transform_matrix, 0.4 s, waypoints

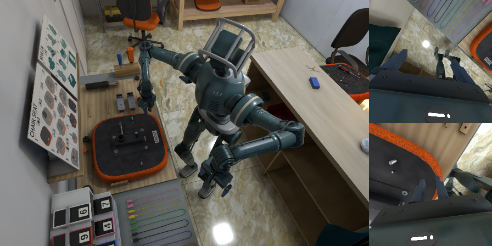R 312 -288 134, 1 1 -100, -98 -20 -1, 26. L 449 366 385, 0 0 -100, 0 -100 0, 110. Base. Camera 850 553 1277, -45 -43 -78, -75 66 7
right matrix: 0.199 -0.980 0.013 0.312 -0.980 -0.199 0.010 -0.288 -0.008 -0.015 -1.000 0.134; gripper: 0.026
left matrix: 1.000 -0.001 0.000 0.449 -0.001 -1.000 -0.001 0.366 0.000 0.001 -1.000 0.385; gripper: 0.110
base: 0.000 0.000 0.000

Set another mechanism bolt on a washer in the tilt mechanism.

right matrix: 0.106 -0.994 0.001 0.215 -0.994 -0.106 0.002 -0.409 -0.002 -0.001 -1.000 0.094
left matrix: 1.000 -0.001 0.000 0.449 -0.001 -1.000 0.000 0.366 0.000 0.000 -1.000 0.385
